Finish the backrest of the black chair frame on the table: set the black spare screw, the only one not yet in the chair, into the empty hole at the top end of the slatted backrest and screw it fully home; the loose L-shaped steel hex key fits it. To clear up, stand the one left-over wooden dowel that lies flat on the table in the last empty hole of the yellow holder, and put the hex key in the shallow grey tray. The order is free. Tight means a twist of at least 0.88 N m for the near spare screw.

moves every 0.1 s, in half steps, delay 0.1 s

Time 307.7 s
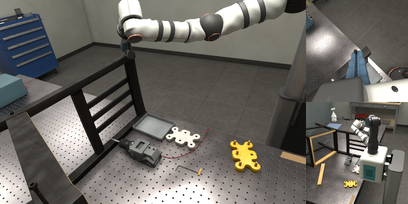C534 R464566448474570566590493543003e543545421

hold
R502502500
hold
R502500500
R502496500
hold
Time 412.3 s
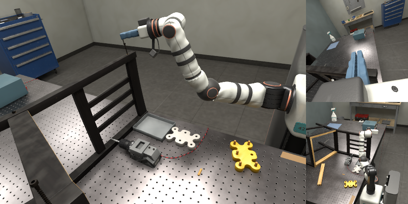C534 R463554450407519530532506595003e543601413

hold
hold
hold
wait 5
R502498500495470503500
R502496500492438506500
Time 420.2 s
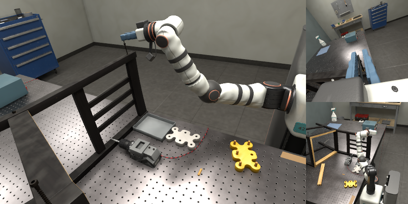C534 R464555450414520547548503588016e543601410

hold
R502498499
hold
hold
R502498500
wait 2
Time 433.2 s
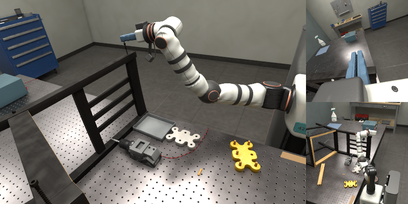C534 R463556451414521546548503588003e543601411

hold
R502494499500488502500
R502490499497472505500
R502492499492444506500
R500494498490420508500
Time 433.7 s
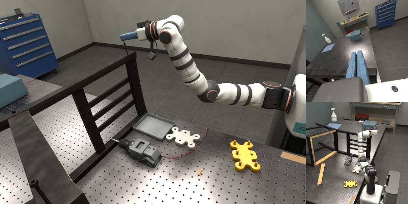C534 R463556450405519526528507596003e542603416

R505496497491408514500
R509498496490408518500
R511496498487426520500
R511494498485444519500
R509496498487454520500
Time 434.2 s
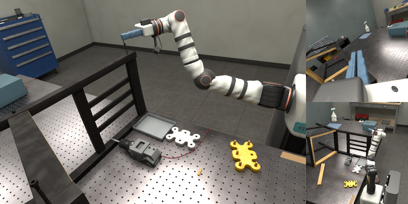C534 R464555450411502454455515588003e545598435

R507496497491470514500
R504498499
hold
hold
hold
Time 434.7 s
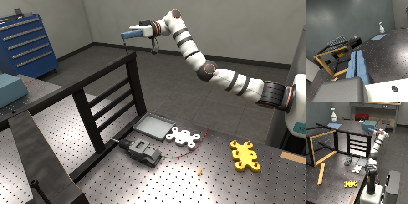C534 R464554450418495443443515581003e547594437

hold
hold
R503502497
hold
hold
R503500497
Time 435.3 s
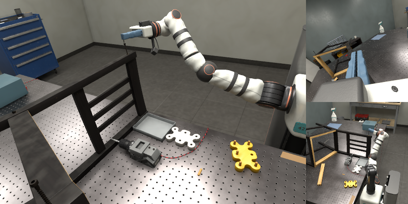C534 R464555450418495443443515581003e547594438

hold
hold
R503504497
R503506497
R502506499
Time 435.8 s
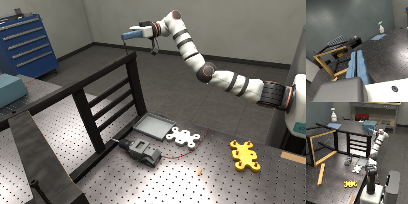C534 R464555450418495443443515581003e546596438

R504504499
hold
R504506501503504497500
R502506500506504491500
R502506499507502489500
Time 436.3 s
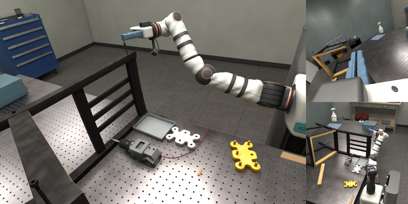C534 R464555450417496445445515582003e545598438

hold
R505504497
R505500497
hold
R505500497502502499500
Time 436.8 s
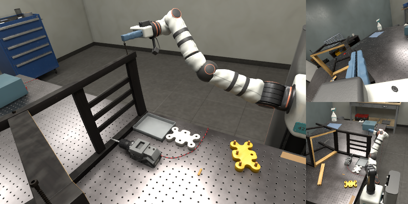C534 R464556450417501445445515582003e547593437

R503502497506506493500
R501504496509516490500
R500504498509530488500
R500504498507542487500
R500504500509554490500
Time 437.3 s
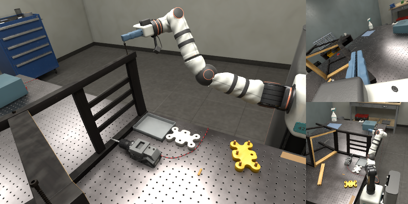C534 R464556450407511465466514593003e544599432

R500504500510568490500
R498506501510580490500
R500506502510590490500
R500506502510590490500
R501506502510582490500
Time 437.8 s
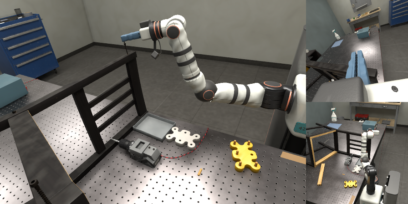C534 R464556451409519537538506592004e542604414

R501506502508570492500
R501506502508560492500
R502504500506542493500
R502504499503520497500
hold
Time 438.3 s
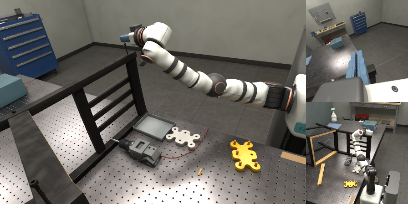C534 R464556451434519573574498567003e546593408

R502504499500504500500
hold
hold
R502504500498484500500
R502504499496466501500
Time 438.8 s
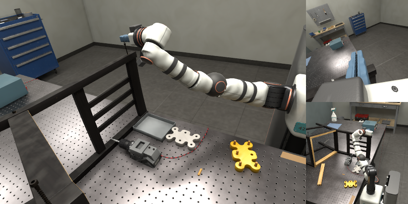C534 R464556451431519569571499571003e545595408

R501504496497468503500
R500504498498476501500
R500504498496476501500
R501504496496474501500
R501502496498480500500
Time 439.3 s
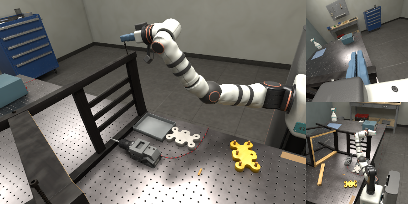C534 R464556451415519550551503586003e543603411

hold
hold
R500496498498488500500
R500492498496472501500
R499492498492444506500
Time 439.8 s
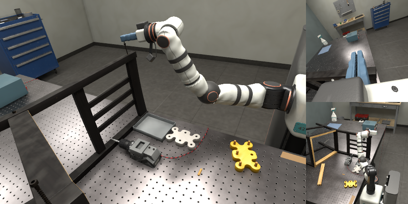C534 R463556451410519538539505592003e542603413

R499496496490420510500
R501498496491408514500
R507498496490408516500
R511498496487424520500
R511500496485440521500
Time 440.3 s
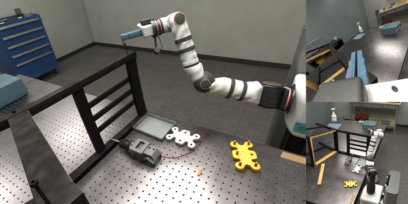C534 R463555450408506462463514592003e543601434

R508502500487452520500
R507502497493472513500
R505504497
R504506499500502498500
R504506499501506496500
